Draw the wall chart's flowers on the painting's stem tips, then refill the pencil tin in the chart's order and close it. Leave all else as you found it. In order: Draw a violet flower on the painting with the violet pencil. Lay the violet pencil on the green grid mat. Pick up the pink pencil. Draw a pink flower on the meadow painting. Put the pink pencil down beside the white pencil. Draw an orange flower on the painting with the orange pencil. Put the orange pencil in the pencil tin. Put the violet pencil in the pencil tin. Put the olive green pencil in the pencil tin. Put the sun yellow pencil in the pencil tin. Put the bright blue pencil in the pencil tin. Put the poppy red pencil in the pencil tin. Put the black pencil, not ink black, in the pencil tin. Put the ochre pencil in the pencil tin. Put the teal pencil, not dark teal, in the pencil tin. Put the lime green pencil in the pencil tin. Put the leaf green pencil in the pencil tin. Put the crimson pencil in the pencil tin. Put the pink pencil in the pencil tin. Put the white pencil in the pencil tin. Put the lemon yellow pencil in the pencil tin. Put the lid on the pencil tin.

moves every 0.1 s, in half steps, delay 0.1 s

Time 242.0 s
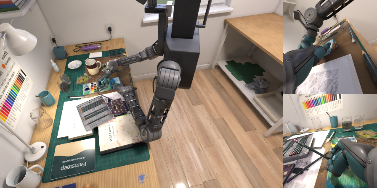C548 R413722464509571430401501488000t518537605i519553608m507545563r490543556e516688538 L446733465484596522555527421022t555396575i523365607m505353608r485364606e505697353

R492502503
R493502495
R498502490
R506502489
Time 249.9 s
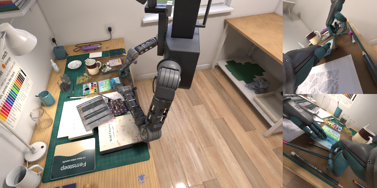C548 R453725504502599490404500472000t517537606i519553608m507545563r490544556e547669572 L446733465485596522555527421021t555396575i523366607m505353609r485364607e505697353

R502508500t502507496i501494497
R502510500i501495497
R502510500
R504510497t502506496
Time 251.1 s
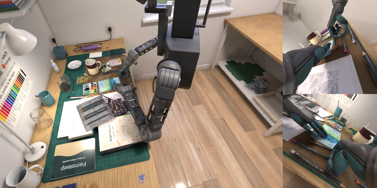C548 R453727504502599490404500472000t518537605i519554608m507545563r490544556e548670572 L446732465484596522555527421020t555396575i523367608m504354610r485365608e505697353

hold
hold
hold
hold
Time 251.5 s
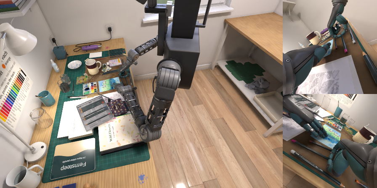C548 R453727504502599490404500472000t518537605i519554608m507545563r490544556e547670572 L446732465485596522555527421020t555396575i523367608m505354610r485365608e505697353

L507524491
Rt500503498i500497498
Rt500501500i500499500
Rt500498500i500502500
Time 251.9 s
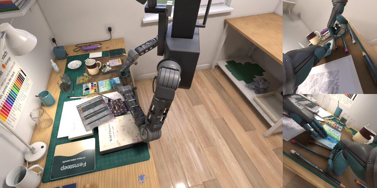C548 R453727504502599490404500472000t518536605i519554608m507545563r490544556e547670572 L446732465485596522555527421020t555396575i523368608m505354610r485365608e505697353

Rt500496502i500504500
Rt500494502i499508500m500500502r500499502
Rt500495501i499507500m500499506r500499505
Rt500499499r500499505
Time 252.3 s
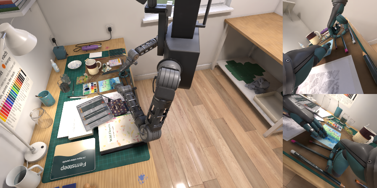C548 R453727504502599490404500472005t518532607i519560608m507544564r490543557e547670572 L446732465485596522555527421020t555396575i523368608m505354610r485365608e505697353

Ri499502499m499500506r500499505
Rm499500506r500499505
Rr500498504
Ri500499500r500499503
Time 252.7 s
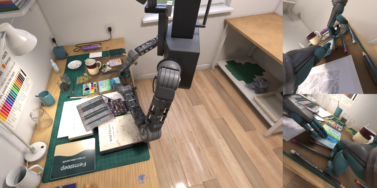C548 R453727504502599490404500472006t518532606i518563608m506543572r490541564e547670572 L446732465485596522555527421020t555396575i523368608m505354610r485365608e505697353

hold
hold
Rt500500501m500500501
hold
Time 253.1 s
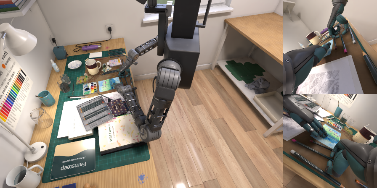C548 R453727504502599490404500472006t518532606i518563608m506543574r490541566e547670572 L446732465485596522555527421020t555396575i523368608m505354610r485365608e505697353

R504500497
hold
R502500498
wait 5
R504486499t499488501i499512500
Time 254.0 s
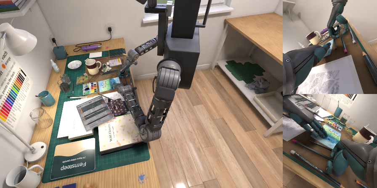C548 R453727504502599490404500472006t518532607i518563608m506543574r490541566e547670572 L446732465485596522555527421020t555396575i523368608m505354610r485365608e505697353

R503472508502500498500t497482506i497522510
R503466534504502497500t496481512i497522514
R504466562504502497500t497484512
R505472582505504495500t498491507i500505504
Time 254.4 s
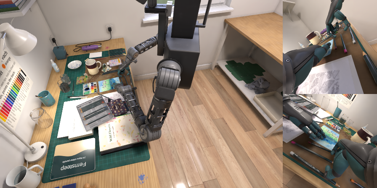C548 R453721509503600492404501473037t515513616i515586620m506543574r490541566e549664576 L446732465485596522555527421020t555396575i523368608m505354610r485365608e505697353

R504476592507504495500t499497502
R505480594507504495500
R505480596507504493500t501499500
R505484596507506493500
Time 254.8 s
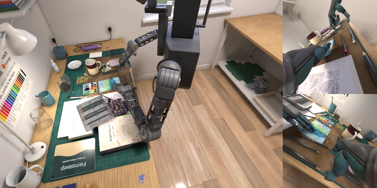C548 R454716531508600497403507476044t514507621i515588622m506543574r490541566e554652581 L446732465485596522555527421020t555396575i523367608m505354610r485365608e505697353

R503484595507506495500
R505490582507504495500
R505494568505502495500
R505502546504502497500
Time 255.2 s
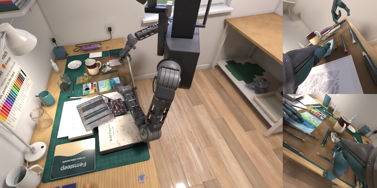C548 R455713547511599501403511479045t514506621i515588622m506543574r490541566e557644583 L446732465485596522555527421020t555396575i523368608m505354610r485365608e505697353

R504508526
R503510508
hold
hold
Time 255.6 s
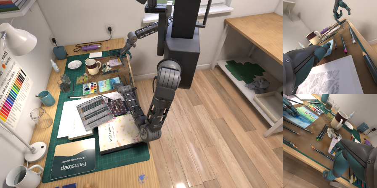C548 R455714553512599502403512480045t514506621i515588622m506543574r490541566e557643584 L446732465485596522555526421020t555396575i523368608m505354610r485365608e505697353

hold
R500514498502500498500
R495526497
R493530497500498500500
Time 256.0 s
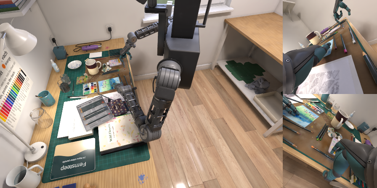C548 R454717553513599503403513480045t514506621i515588622m506543574r490541566e556646583 L446732465485596522555527421020t555396575i523367608m505354610r485365608e505697353

R496526499500498500500
R500520498
R502514498
R504514499
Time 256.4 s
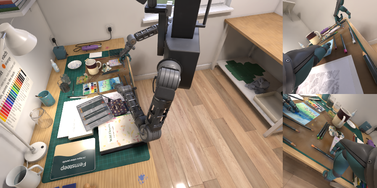C548 R453720553512599503403512479044t514506621i515586622m506543574r490541566e555648582 L446732465485596522555527421020t555396575i523367608m505354610r485365608e505697353

R504516497
R504516497i500505500
R506516497
R514516500i500508501
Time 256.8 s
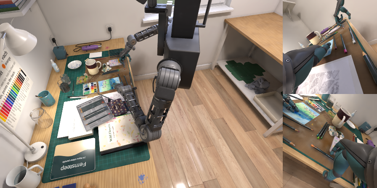C548 R453721553511599503403511479043t515506621i515583622m506543574r490541566e555648582 L446732465485596522555527421020t555396575i523367608m504354610r485365608e505697353

R520516501i500510501
R520506501
R523504503i500504500
R523506503i500501500
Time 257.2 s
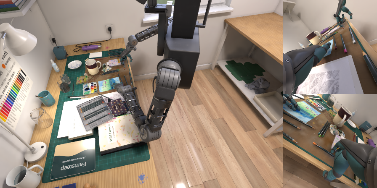C548 R456722553511599503403512479048t514506621i515594622m506543574r490541566e557646583 L446732465485596522555527421020t555396575i523367608m505354610r485365608e505697353

R523504503i500497500
R516502500i500495500
R508498499i500494500
R500486498i500495501
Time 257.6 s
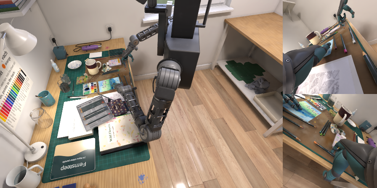C548 R458722554512599503403512479046t514506621i515590622m506543574r490541566e559643583 L446732465485596522555527421020t555396575i523367608m505354610r485365608e505697353

R498478498
R500484498i500499500
R502494498
hold
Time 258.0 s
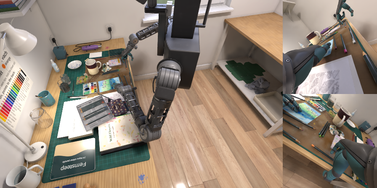C548 R458719554512599503403513479045t515506621i515588622m506543574r490541566e559643584 L446732465485596522555527421020t555396575i523367608m505354610r485365608e505697353

hold
hold
hold
hold
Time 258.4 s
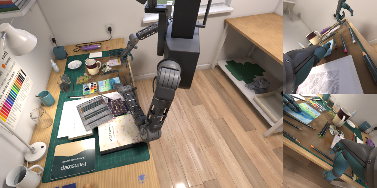C548 R458719554512599503403513479045t515506621i515588622m506543574r490541566e559643584 L446732465485596522555527421020t555396575i523367608m505354610r485365608e505697353

R502496498t500504497i500493490
R500490500t501512488i501488485
R495484509500500502500t501512486i501490488
R491484518499500506500t501509490i501491495
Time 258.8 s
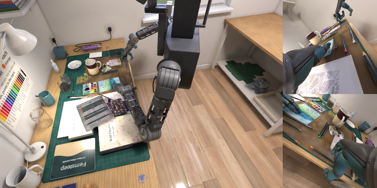C548 R457717554512599503403512479028t516517610i516576609m506543574r490541566e559642584 L446732465485596522555527421020t555396575i523367608m505354610r485365608e505697353

R486486525497500509500t501508496i501489499
R482490527497500509500t502511499i502488500
R480492529497500509500i501495500
R480496529498500510500t501506500i501496500
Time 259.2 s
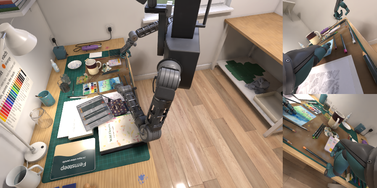C548 R453714560506600501402506479011t517528607i518564608m506543574r490541566e559641584 L446732465485596522555527421020t555396575i523367608m505354610r485365608e505697353

R482506529499500508500t500504500i500498500
R484516525499500506500t499495499i500496499m500500499
R490524514499500504500t500499500i500499500m500501500
R499526506t500499499i500499499
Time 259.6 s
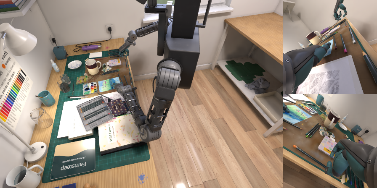C548 R449716565501600500402501479010t517528606i518561608m506543574r490541566e558643584 L446732465485596522555527421020t555396575i523367608m505354610r485365608e505697353

R504522501500500502500t500504499i500497499m500500499r500500498
R502516498t500501500i500499500m500500501r500499500
Rt500501500i500498500m500500499r500500499
Rt500502501i499502501m500500501r500500501
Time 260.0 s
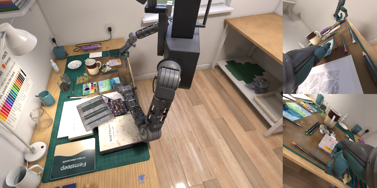C548 R449720565500600500402500479006t517531606i518560607m506544573r490540565e558645583 L446732465485596522555527421020t555396575i523367608m505354610r485365608e505697353

R504500499i500502500
Rt500501500
R504502499
R504506499500502500500
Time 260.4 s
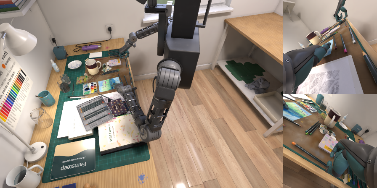C548 R449720566500600500402500479006t517532606i518562608m506543574r490540566e558644583 L446732465485596522555527421020t555396575i523367608m505354610r485365608e505697353

R508510499500504498500
R510512498500504498500
R508512501500504500500
R508512501
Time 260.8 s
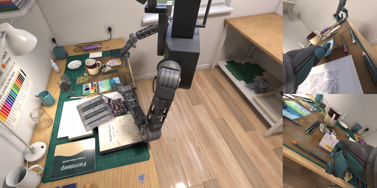C548 R450721566500600500402500482006t517532606i518562608m506543574r490540566e558644583 L446732465485596522555527421020t555396575i523367608m504354609r485365607e505697353

R508512499500504500500
R506512499
R504512499
R504512499
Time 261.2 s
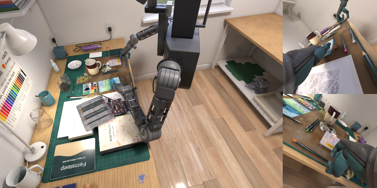C548 R451724566500600500401500483006t517532606i518562608m506543574r490540566e559645583 L446732465485596522555527421020t555396575i523367608m504354609r485365607e505697353

R504512497
R504512497
R502512500
R502512500
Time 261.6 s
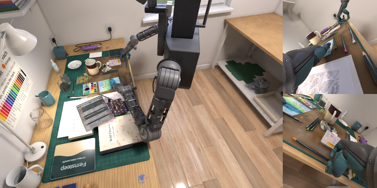C548 R451726566500600500401500483006t517532606i518562608m506543574r490540566e558646583 L446732465485596522555526421020t555396575i523367608m504354609r485365607e505697353

R504512499
R504514497
R504514497
R504500497
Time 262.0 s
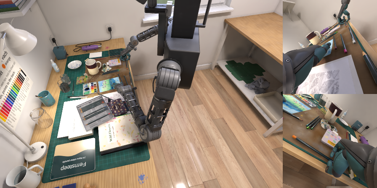C548 R450728566500600500401500483005t517532606i518561606m506543574r490540566e558647583 L446732465485596522555527421020t555396575i523367608m504354609r485365607e505697353

Ri499501502
hold
hold
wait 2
R502504498t500504500i500495500
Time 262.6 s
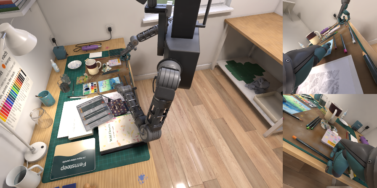C548 R451727566500600500401500483006t517532606i518562608m506543574r490540566e558647583 L446732465485596522555527421020t555396575i523367608m504354609r485365607e505697353

R502506498i501495500
Ri501495500
Rt500502500i500495500
Ri500495500
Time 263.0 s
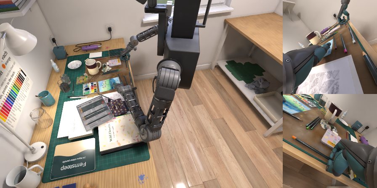C548 R450727566500600500401500483000t517536606i519556608m506543574r490540566e558647583 L446732465485596522555527421020t555396575i523367608m504354609r485365607e505697353

Rt500497500i499500500
Rt501504497i501495497m500500499r500500499
Rt502512493i502490493m500500497r500500497
R506504499498502498500t502516491i503486491
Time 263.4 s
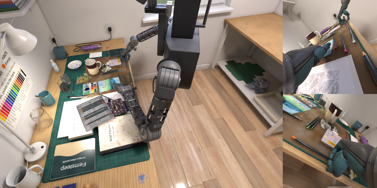C548 R451728566500600500401500484000t518537605i520554607m506543572r490540564e558647583 L446732465485596522555527421020t555396575i523367608m504354609r485365607e505697353

R506504501485502496500m500500497r500500497
R504502501471500494500t502515492i502484490m500500497r500500497
R503502504463500494500m500500497
R501502504463500494500i503484489m500500497r500500497
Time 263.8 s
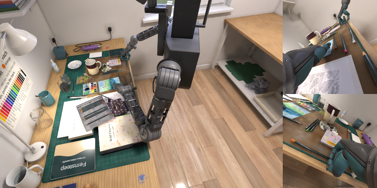C548 R451727566504598479401500484000t518537605i519554608m506543568r490540561e557648582 L446732465485596522555527421020t555396575i523367608m504354609r485365607e505697353

R501502504463500494500m500500497
R502498502465500493500m500500497r500501497
R502484500477500495500
R501468496490500500500m500501497r500501498
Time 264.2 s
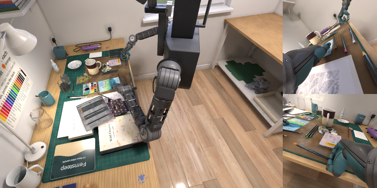C548 R451726565507592461401501483000t518537605i519554608m506543565r490541558e556653581 L446732465485596522555527421020t555396575i523367608m504354609r485365607e505697353

R494452477496500501500
R488448449496500499500
R479460420491502497500m500501499r500501499
R475476405490502498500
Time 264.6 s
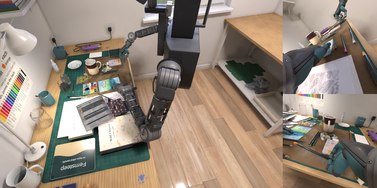C548 R448715553508590456401501484000t518537605i519554608m506545563r490542556e555650582 L446732465485596522555527421020t555396575i523367608m504354609r485365607e505697353

R473488395490500498500
R471492393490500500500
R469496393488500500500e463534485
R465498394488500498500
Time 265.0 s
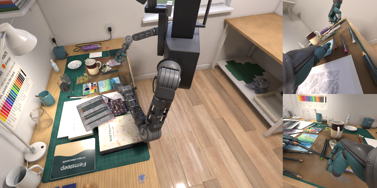C548 R442714534508586450401500484000t518537605i519554608m506545563r490543556e549657579 L446732465485596522555526421020t555396575i523367608m504354609r485365607e505697353

R460498397490500498500
R456500400490500498500
R449500405490502500500
R443500408488502500500
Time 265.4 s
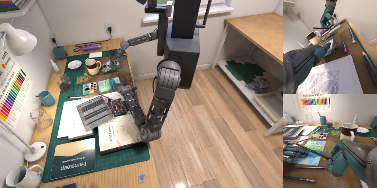C548 R432713513509582444401501484000t518537605i519554608m506545563r490543556e537666573 L446732465485596522555526421020t555396575i523367608m504354609r485365607e505697353

R437500411488500498500
R434500413490500498500
R429500418490502500500
R425500423490502500500
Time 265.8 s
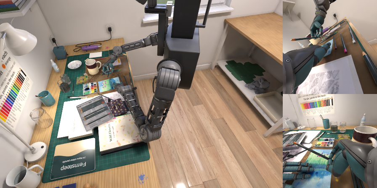C548 R417712494510577437401501485000t518537605i519554608m506545563r490543556e522674561 L446732465485596521555526421020t555396575i523367608m504354609r485365607e505697353

R424500425490500500500e421508433
R424500425490500500500
R433502434492502499500
R447504444494502499500
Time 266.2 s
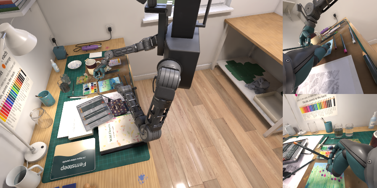C548 R401712479511572432401501484000t518537605i519554608m506545563r490543556e506675546 L446732465485596522555526421020t555396575i524367608m504354609r485365607e505697353

R462506463496502499500
R478506477
R492506489
Rt502515492i504484488r500501500
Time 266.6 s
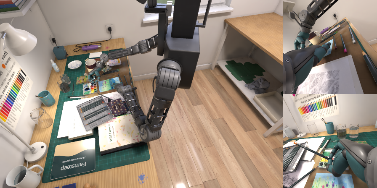C548 R395712473511571430401501485000t518537605i519554608m506545563r490543556e500675539 L446732465485596522555526421020t555396575i523367608m504354609r485365607e505697353

R502502500
hold
hold
hold
R516504500
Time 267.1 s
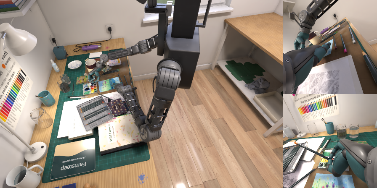C548 R395712473511571430401501485000t518537605i519554608m506545562r490543556e500675539 L446732465485596522555526421020t555396575i523367608m504354609r485365607e505697353

R533510501
R553518502498498500500
R567520502
R571522501
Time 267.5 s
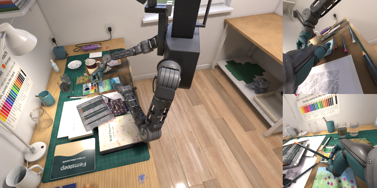C548 R405715474511571430401500485000t518537605i519554608m506545562r490544556e508678545 L446732465485596522555527421020t555396575i523367608m504354609r485365607e505697353

R563524500500498500500
R542524499
R522520499
R510512498
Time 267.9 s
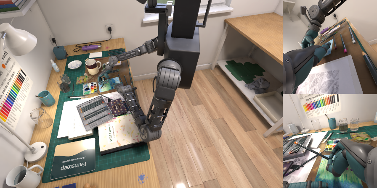C548 R414720474511571430401500484000t518537605i519554608m506545562r490544556e515681549 L446732465485596522555526421020t555396575i523367608m504354609r485365607e505697353

hold
hold
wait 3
R502504498
R502506498
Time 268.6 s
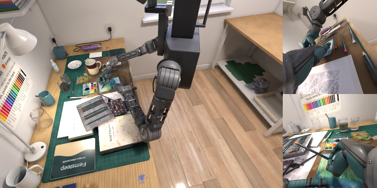C548 R414720474512571430401500484000t518537605i519554608m506545562r490544556e516681549 L446732465485596522555527421020t555396575i523367608m504354609r485365607e505697353

R502508498t501514493i504483487
R504506497
R504504497
R502504498
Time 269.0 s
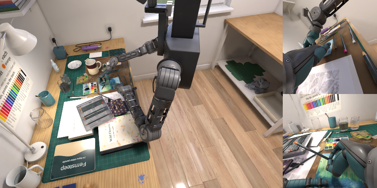C548 R414721474512571430401500484000t518537606i519554608m506545562r490544556e516682548 L446732465485596522555527421021t555396575i523367608m504354609r485365607e505697353

hold
hold
R502502500
R504504499
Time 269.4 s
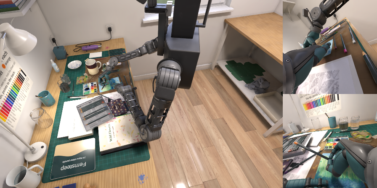C548 R414722474512571430401500484000t518537606i519554608m506545562r490544556e516682548 L446733465484596522555527421021t555396575i523366608m504354609r485365607e505697353

hold
R502504498 L507524493
hold
R502502500 L507522493
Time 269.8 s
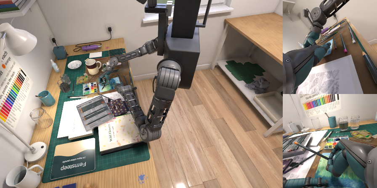C548 R414722474512570430401500484000t518537606i519554608m506545562r490544556e516682548 L446732465485596522555526421020t555396575i523367608m504354609r485365607e505697353

R504502499
R504504499
hold
hold
R502504498
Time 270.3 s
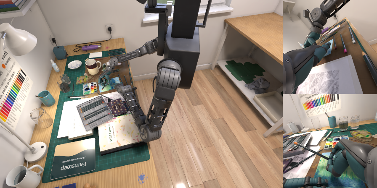C548 R414723474512570430401500484000t518537606i519554608m506545562r490544556e516682548 L446732465485597521555526421020t555396575i523367608m504354609r485365607e505697353

hold
R502502500
R504500499
hold
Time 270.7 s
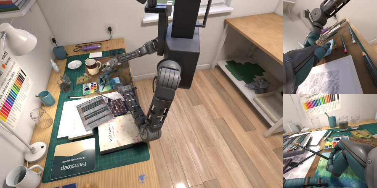C548 R414723474512571430401500484000t518537606i519554608m506545562r490544556e516682548 L446732465485596522555526421020t555396575i523367608m504354609r485365607e505697353

hold
hold
hold
hold
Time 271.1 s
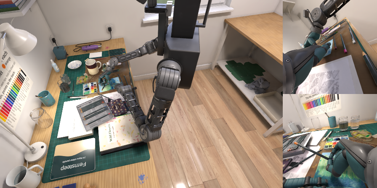C548 R414723474512571430401500484000t518537606i519554608m506545562r490544556e516682548 L446732465485596522555526421020t555396575i523367608m504354609r485365607e505697353

hold
R502502498
R502504498
hold
L507524491
R504502499
L507522493
